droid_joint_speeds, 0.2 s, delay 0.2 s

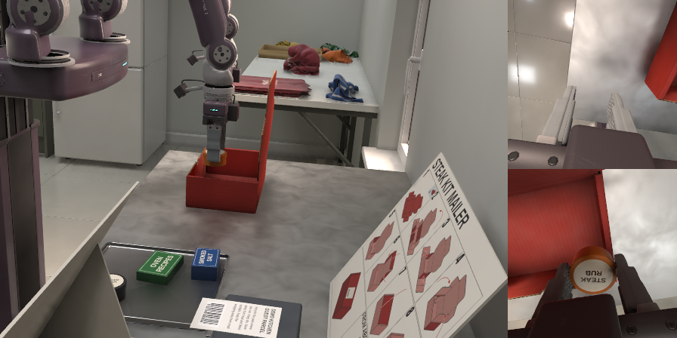R joints -15 33 32 97 -3 19 18, 416 -98 128, 1 -1 -100, 0 -100 1, 52. L joints 8 16 46 100 -1 18 -7, 376 237 151, 0 1 -100, 0 -100 -1, 40. Torso joints 802. Base. Camera 611 -1359 526, -8 94 -32, 99 11 6

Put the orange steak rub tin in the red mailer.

[-0.64, 0.30, -0.16, -0.40, 0.00, 0.26, 0.64, 0.51, 0.00, 0.00, 0.00, 0.00, 0.00, 0.00, 0.00, 0.57, 0.000, 0.000, 0.000, 0.00]
